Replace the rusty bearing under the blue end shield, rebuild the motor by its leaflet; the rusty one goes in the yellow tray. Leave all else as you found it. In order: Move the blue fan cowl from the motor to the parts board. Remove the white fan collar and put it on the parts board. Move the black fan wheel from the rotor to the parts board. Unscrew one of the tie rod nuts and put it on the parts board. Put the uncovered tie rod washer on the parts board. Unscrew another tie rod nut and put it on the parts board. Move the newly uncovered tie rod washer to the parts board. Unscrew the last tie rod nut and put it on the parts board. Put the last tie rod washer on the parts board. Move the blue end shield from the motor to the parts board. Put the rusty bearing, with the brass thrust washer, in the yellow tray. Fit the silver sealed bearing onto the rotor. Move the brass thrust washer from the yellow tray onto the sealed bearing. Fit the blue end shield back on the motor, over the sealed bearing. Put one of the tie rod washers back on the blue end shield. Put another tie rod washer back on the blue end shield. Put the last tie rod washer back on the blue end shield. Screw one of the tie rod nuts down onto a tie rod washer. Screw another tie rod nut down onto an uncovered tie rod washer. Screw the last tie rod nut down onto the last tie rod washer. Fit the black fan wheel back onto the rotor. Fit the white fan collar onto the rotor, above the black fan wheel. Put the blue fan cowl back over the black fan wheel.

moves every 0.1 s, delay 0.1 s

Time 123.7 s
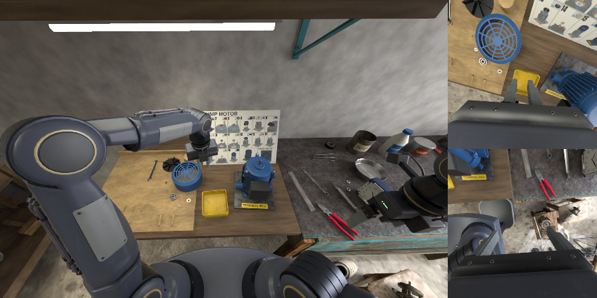C546 R596602286500600500600500504104e600562210 L488627350499600500595501531021e446539291

L553483490500493499500
L553485491500493500500
L555489491500493500500
L554494491500493500500
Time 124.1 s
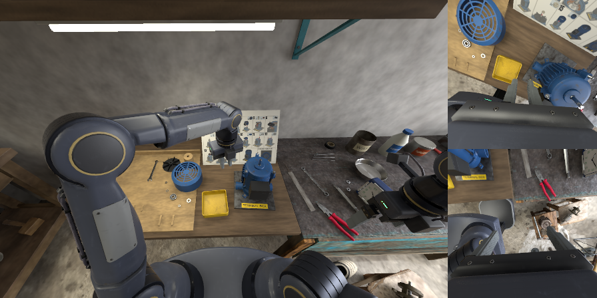C546 R596602286500600500600500504104e600562210 L510621346500600500592500540021e459541293

L542504492500494499500
L523517495
L506522498
L500518500
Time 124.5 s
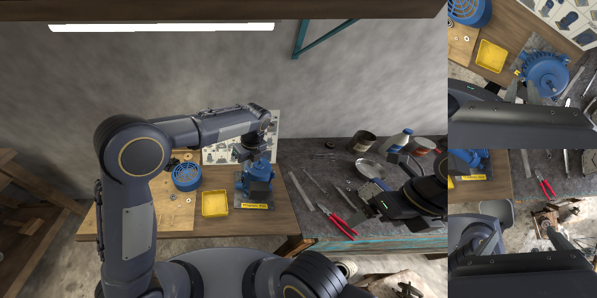C546 R596603286500600500600500504104e600562210 L525624344500600500589500546021e467543296

L499510500
hold
hold
hold
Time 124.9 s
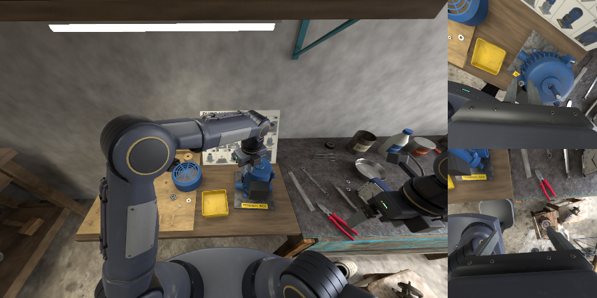C546 R596603286500600500600500504104e600562210 L525628344500600500589499546021e468544297

L498502499500500500479
hold
hold
hold
L500502500
